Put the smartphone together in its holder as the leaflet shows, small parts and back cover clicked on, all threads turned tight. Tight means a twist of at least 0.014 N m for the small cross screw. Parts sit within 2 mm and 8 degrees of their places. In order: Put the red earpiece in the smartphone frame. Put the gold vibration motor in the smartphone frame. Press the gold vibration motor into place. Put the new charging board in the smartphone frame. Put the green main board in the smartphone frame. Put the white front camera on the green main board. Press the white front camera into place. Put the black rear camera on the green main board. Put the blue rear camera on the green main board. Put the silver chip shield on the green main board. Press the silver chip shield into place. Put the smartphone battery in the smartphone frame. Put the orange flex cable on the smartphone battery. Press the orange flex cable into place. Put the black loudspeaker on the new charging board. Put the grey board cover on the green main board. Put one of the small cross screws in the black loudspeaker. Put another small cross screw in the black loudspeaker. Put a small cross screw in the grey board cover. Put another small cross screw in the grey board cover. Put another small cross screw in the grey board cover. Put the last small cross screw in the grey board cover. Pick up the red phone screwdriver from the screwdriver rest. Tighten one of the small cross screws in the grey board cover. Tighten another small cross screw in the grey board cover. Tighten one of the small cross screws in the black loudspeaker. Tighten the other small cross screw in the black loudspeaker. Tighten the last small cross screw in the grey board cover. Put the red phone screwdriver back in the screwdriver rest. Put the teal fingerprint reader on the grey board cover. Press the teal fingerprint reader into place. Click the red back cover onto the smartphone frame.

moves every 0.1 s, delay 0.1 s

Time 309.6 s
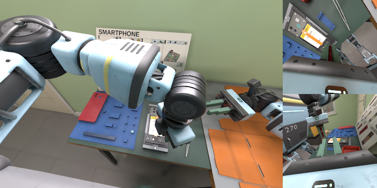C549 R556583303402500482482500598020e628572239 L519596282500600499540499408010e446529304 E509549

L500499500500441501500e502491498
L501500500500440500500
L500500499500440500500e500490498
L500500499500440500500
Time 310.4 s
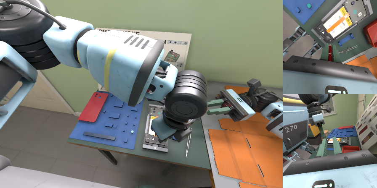C549 R556583303402500482482500598020e628572239 L519595282500600499582501558010e447521303 E509549

L501500500500440500500e503488496
L501500500500440500500
L500499501500440500500e503487495
L500500501500440500500
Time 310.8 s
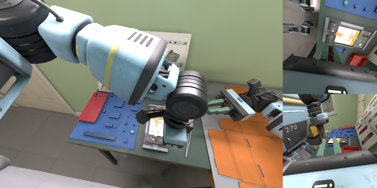C549 R556583303402500482482500598020e628572239 L519596282500600499506501600010e449517301 E509549

L500499501500440500500e503486494
L500499500500441500500e505483492
L500499500500441500500
L500500500500440500500e505485492
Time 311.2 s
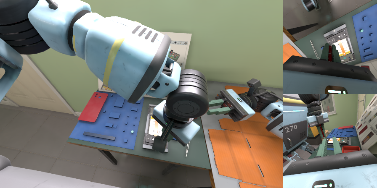C549 R556583303402500482482500598020e628572239 L519595282500600499419500559010e451509298 E509549

L499500501500440500500
L499500501500454500500e504486492
L500500500500478500500
L500499500500494500500
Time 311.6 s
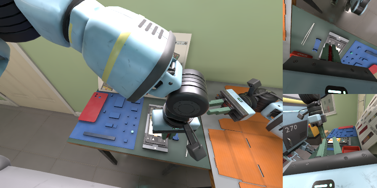C549 R556583303402500482482500598020e628572239 L519595282500600499400500491010e452504295 E509549

hold
hold
L500505500
L500508500500504500500
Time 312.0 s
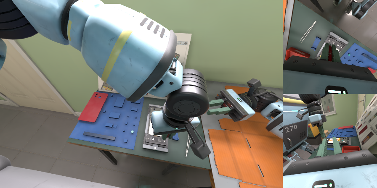C549 R556583303402500482482500598020e628572239 L519595282500600499401500486010e453504295 E509549

L500506500500525500500
L500503500500547500500e496514508
L500503499500558500500
L501503499500561500500e494517509
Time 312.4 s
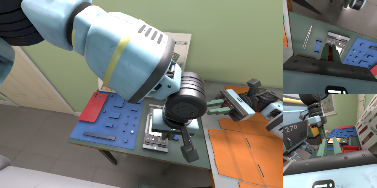C549 R556583303402500482482500598020e628572239 L519597283500600499402500521010e452507297 E509549

L500503499499561500500
L500503499499560500500e496516507
L500503499499560500500
L500504499500561500500e498513505
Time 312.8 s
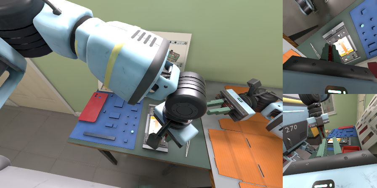C549 R556583303402500482482500598020e628572239 L519597282500600499456501590010e450514300 E509549

L500504499500561500500e497513505
L500504499499561500500e497514505
L500504499499560500500e496514505
L499504498499560500500e497512504
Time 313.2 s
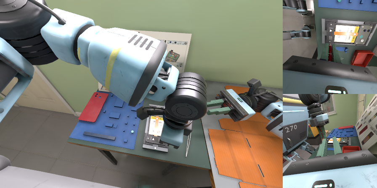C549 R556583303402500482482500598020e628572239 L519597282500600499543501590010e449519302 E509549

L499504498499561500500e497513504
L499504498499561500500e499512503
L499504499499561500500e498511503
L499504499499560500500e498511503
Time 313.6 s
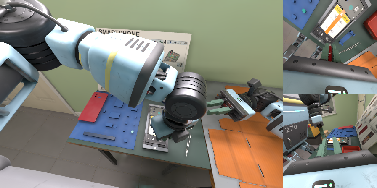C549 R556583303402500482482500598020e628572239 L519596282500600499597501523010e448523303 E509549

L500504499499559500500e498512503
L500504499499559500500e500510502
L500504499499558500500e499509502
L500504499499558500500e498510502
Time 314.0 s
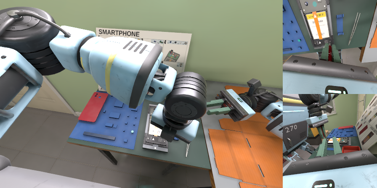C549 R556583303402500482482500598020e628572239 L519597282499600499573500431010e447527304 E509549

L500504499499558500500e498510502
L500504499499557500500e498510502
L500501499499541500500e499505501
L500498499
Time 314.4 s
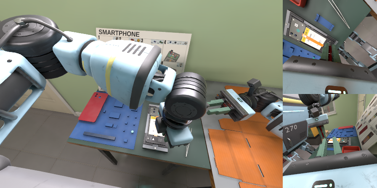C549 R556583303402500482482500598020e628572239 L519597283499600500507500400010e447530305 E509549

L500497499499487500500
L499497500500461500500
L499499500500447500500e500491498
L500500500500444500500
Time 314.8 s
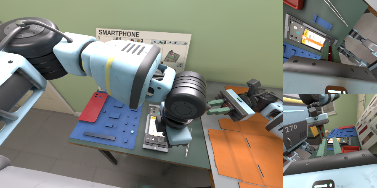C549 R556584303402500482482500598020e628572239 L519596282500600498530499404010e446528304 E509549

L501499499500443500500
L500499499500441501500e502492498
L500500500500440501500
L501500500501441500500e503489497
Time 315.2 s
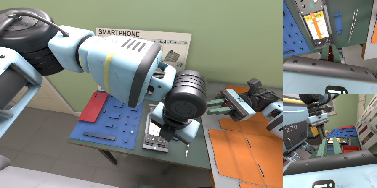C549 R556583303402500482482500598020e628572239 L519596282500600498587500451010e447526304 E509549

L501500500500440500500
L500499500500440500500e502490497
L500499501500440500500e503488496
L500500500500440501500
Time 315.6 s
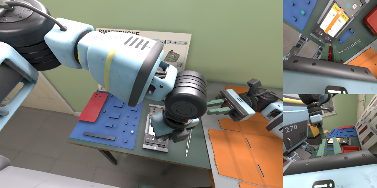C549 R556583303402500482482500598020e628572239 L519596282500600499593501538010e447522303 E509549

L500500500500440500500e503489496
L501500500500440500500
L501499501500440500500e503486495
L500499500500441500500
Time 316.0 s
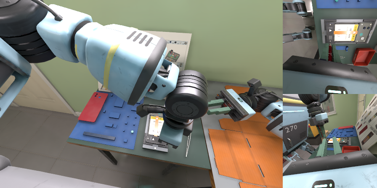C549 R556583303402500482482500598020e628572239 L519595282500600499528501596010e449517301 E509549

L500499501500441500500e504484493
L500500500499440500500
L500500501500440500500e503485493
L499500501500441500500e505483491
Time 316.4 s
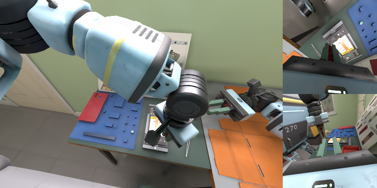C549 R556583303402500482482500598020e628572239 L519595282500600498442501582010e450510298 E509549

L500499500500440500500
L500499500500440500500e507483489
L500500501500454500500
L500500500500478500500
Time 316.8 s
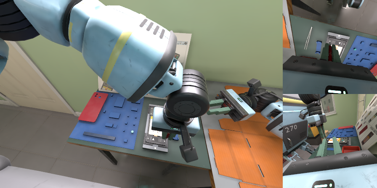C549 R556583303402500482482500598020e628572239 L519595282500600499400500506010e453503294 E509549

L500500500500494500500
hold
hold
L500504500
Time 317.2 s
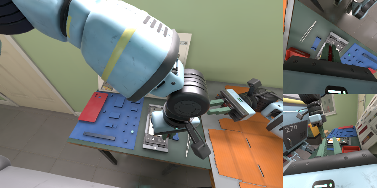C549 R556583303402500482482500598020e628572239 L519595282500600499401500486010e454502293 E509549

L500508499500504500500e499512507
L500507499500525500500e494521513
L500503500500548500500e494521512
L500503500499558500500
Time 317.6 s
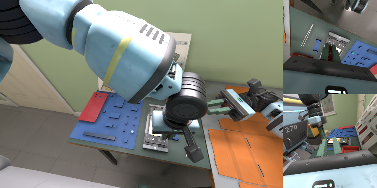C549 R556583303402500482482500598020e628572239 L519597282500600499401500511010e453506296 E509549

L500504499499560500500e495518509
L500504499499560500500e496515507
L500504499499560500500e495515507
L500504499499561500500e495516507
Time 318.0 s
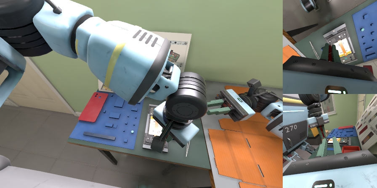C549 R556583303402500482482500598020e628572239 L519597282500600499455501590010e450514300 E509549

L500504499500561500500e497516506
L500504498500560500500e497513505
L500504498499561500500e496513505
L499504499499561500500e496515505
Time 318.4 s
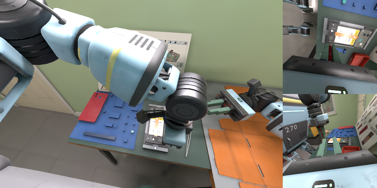C549 R556583303402500482482500598020e628572239 L519597282499600500532501595010e449518301 E509549

L499504499499560500500e497513504
L499504499499560500500e498510503
L499504499499561500500e498511503
L500504499499561500500e498511503
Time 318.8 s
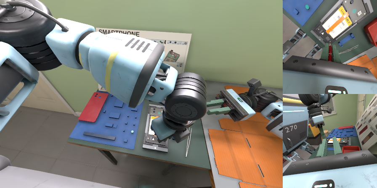C549 R556583303402500482482500598020e628572239 L519597282500600499594501534010e448522303 E509549

L500504499499561500500e499513503
L500504499499559500500e497511503
L499504499499558500500e499510502
L499504499499558500500e499509502
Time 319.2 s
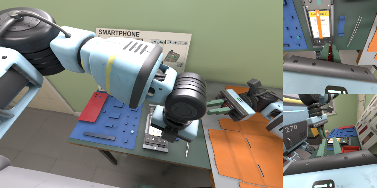C549 R556583303402500482482500598020e628572239 L519597282499600499586500449010e447526304 E509549

L500504499499558500500e498509502
L500504499499558500500e498510502
L500504499499557500500e498510502
L500501499499541500500e499505501
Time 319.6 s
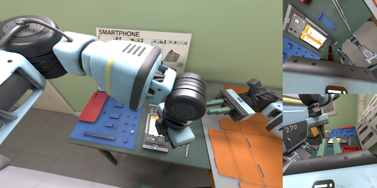C549 R556583303402500482482500598020e628572239 L519597283499600500517500402010e447529304 E509549

L500498499
L500497500499487500500
L500498500500461500500e499494500
L500499500500447500500
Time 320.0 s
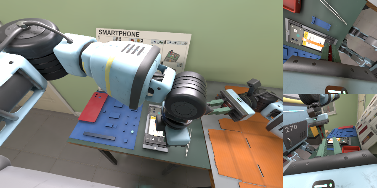C549 R556584303402500482482500598020e628572239 L519596282499600499510499401010e446530305 E509549

L500499499500444500500e502492498
L500499500500443500500
L500499500500441500500e501491498
L500500500500440501500
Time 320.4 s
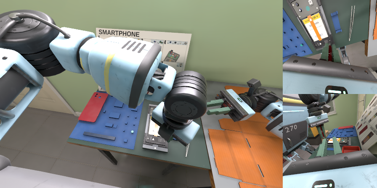C549 R556583303402500482482500598020e628572239 L519596282500600499587499451010e447526304 E509549

L500500499500440501500e504490497
L500500500500441500500
L500499500500440500500e501489497
L501499500500440500500
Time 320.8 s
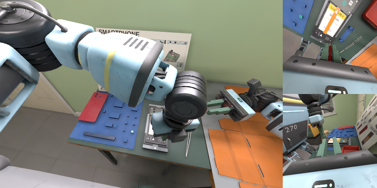C549 R556583303402500482482500598020e628572239 L519596282500600498593501538010e447522303 E509549

L501500500500440501500e504488496
L500500501500440500500
L500499501500440500500e502488496
L500500500500441500500
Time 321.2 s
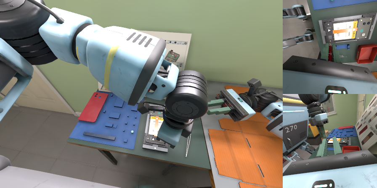C549 R556583303402500482482500598020e628572239 L519596282500600499538501592010e448518302 E509549

L501500500500441500500e504488495
L500500501500440500500e504484493
L500499501500440500500
L500499500500441500500e504486493
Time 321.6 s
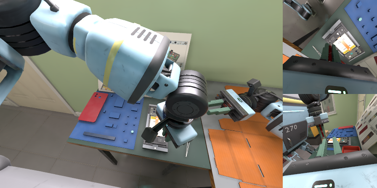C549 R556583303402500482482500598020e628572239 L519596282500600499452501588010e450512299 E509549

L500499500500440500500e505484492
L500500501500440500500e505483491
L500500501499440500500
L500500500499454500500e505486491
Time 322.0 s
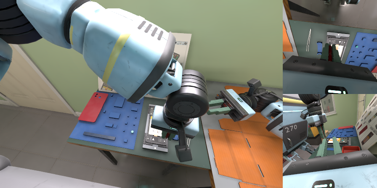C549 R556583303402500482482500598020e628572239 L519596282500600498400500506010e453505295 E509549

L500499500500478500500
hold
hold
L500500500500500500500
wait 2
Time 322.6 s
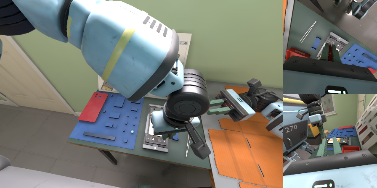C549 R556583303402500482482500598020e628572239 L519595282500600498401499486010e454502293 E509549

L500505500e499506504
L500508500500504500500e498514508
L500506499500525500500e494520512
L500503500500547500500e493521512
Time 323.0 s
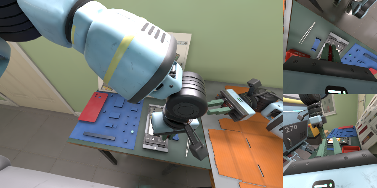C549 R556583303402500482482500598020e628572239 L519597282499600499400499493010e453505295 E509549

L500503500499558500500
L500503500499560500500e495517508
L500504499500560499500
L500504499500561499500e496514506
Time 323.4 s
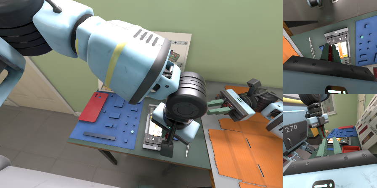C549 R556583303402500482482500598020e628572239 L519597282500600499437501577010e450514300 E509549

L500504499500561500500e499514505
L500504499499560500500e498514505
L500504499499560500500e497514505
L500504499499560500500e497515505
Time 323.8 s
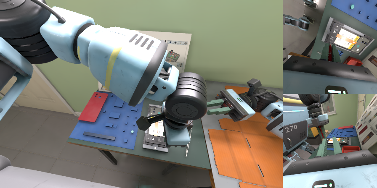C549 R556583303402500482482500598020e628572239 L519597282499600499510501599010e449518301 E509549

L500504499499561500500e498513504
L500504499499561500500e496511504
L500504499499561499500e498511503
L500504498499560499500
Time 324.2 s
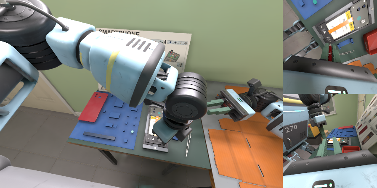C549 R556583303402500482482500598020e628572239 L519597282499600499584501554010e448522303 E509549

L499504499500560500500
L499504499499560500500e497511503
L499504499499560500500e498508502
L500504499499559500500e499508502
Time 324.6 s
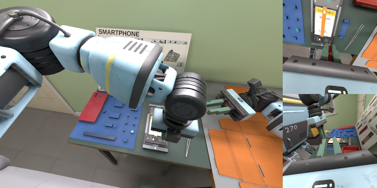C549 R556583303402500482482500598020e628572239 L519597282499600499595500468010e447526304 E509549

L500504499499558500500e499509502
L500504499499557500500e497508502
L500504500499557500500e498510502
L500504499499557500500e497508502
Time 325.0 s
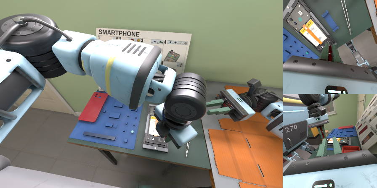C549 R556583303402500482482500598020e628572239 L519597282499600499528500404010e447529305 E509549

L500501499499541499500
L500498499499518499500
L500497500499488500500
L500497500500463501500
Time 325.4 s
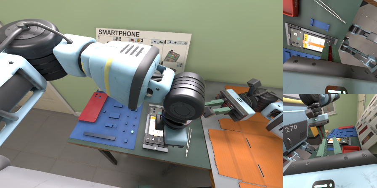C549 R556583303402500482482500598020e628572239 L519596282500600499495499400010e446531305 E509549

L500499500500450501500e502493499
L500499500500446500500
L500499500500446500500e500489498
L500500499500446501500
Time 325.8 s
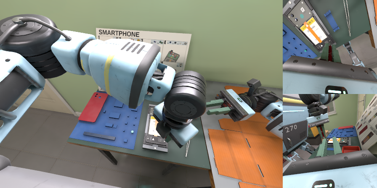C549 R556584303402500482482500598020e628572239 L519596282500600498564499423010e446529304 E509549

L500499500500446501500
L500499500500445500500e501492498
L500499500501446500500
L501499500500447500500e503490497
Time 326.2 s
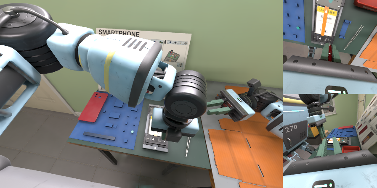C549 R556583303402500482482500598020e628572239 L519595282500600499600500504010e447524303 E509549

L500500500500462500500
L500500500500483500500
hold
hold
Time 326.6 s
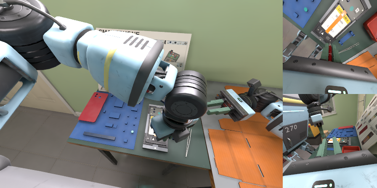C549 R556583303402500482482500598020e628572239 L519596282500600499593501537010e447522303 E509549

L500504500
L500508501500504500500
L500506501500522500500
L500503501500542500500e499508502
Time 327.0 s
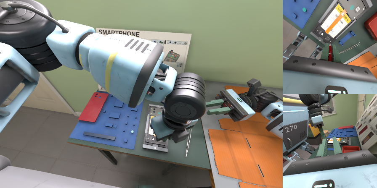C549 R556583303402500482482500598020e628572239 L519597282500600498595501531010e448523303 E509549

L500503501500551500500
L500503501500553499500e498508502
L500503500500554499500
L500503500500554499500
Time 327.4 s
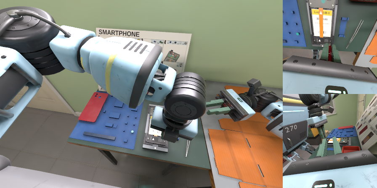C549 R556583303402500482482500598020e628572239 L519597282500600499591500459010e447526304 E509549

L500503500500554500500e499507501
L500503501500553500500
L500503501500553500500e500507501
L500503501500550500500
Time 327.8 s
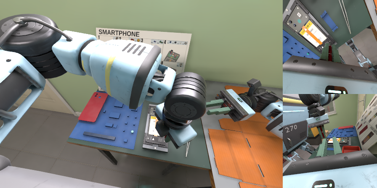C549 R556583303402500482482500598020e628572239 L519597282500600499534499406010e447529304 E509549

L500503500500532500500
hold
hold
hold
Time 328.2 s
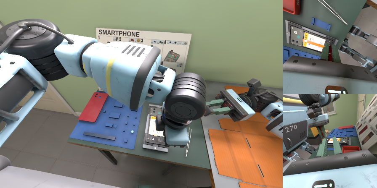C549 R556583303402500482482500598020e628572239 L519597283499600499498499400010e447531305 E509549

L500499501
L500495502500498500500
Re500500501 L501493505500481500500e498492499
L501494506500463500500e498491499
L501497507500452500500e498492499
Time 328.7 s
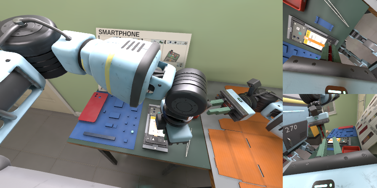C549 R556583303402500482482500598020e628572239 L519595284500600499517499401010e446529304 E509549

L501499508500448500500e498493499
L502500509500446500500e499494499
L502500509500445500500e502492498
L502499510500445500500e502492498
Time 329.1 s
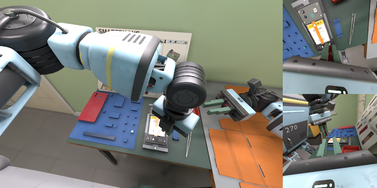C549 R556583303402500482482500598020e628572239 L520594287500600499582499442010e446526304 E509549

L502500510500446500500e502493498
L502501509500446500500e502493498
L502499510500445500500e502493498
L502499510500446500500e501493498
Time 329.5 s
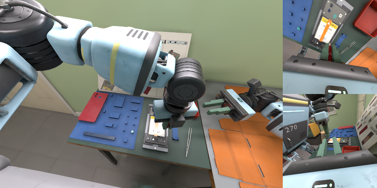C549 R556583303402500482482500598020e628572239 L521595291500600499598500521010e447523303 E509549

L501500509500446500500e502494498
L502500510500445500500e502494498
L502500510500445500500e504492497
L502500510500446500500e504492497
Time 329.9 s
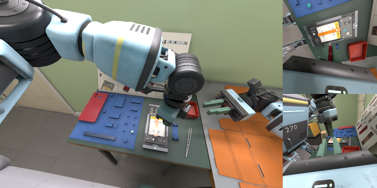C549 R556583303402500482482500598020e628572239 L521594296500600499551501586010e447520302 E509549

L502499510500446500500e505490496
L502499510500446500500e503490496
L501500510500446500500e504491496
L502500510500445500500e503491496
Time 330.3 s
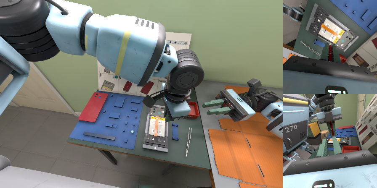C549 R556583303402500482482500598020e628572239 L522594300500600499473501596010e449516301 E509549

L502500509500445500500e505492496
L502500510500445500500e506491495
L501500510500446500500e505491495
L501500510500446500500e507490494
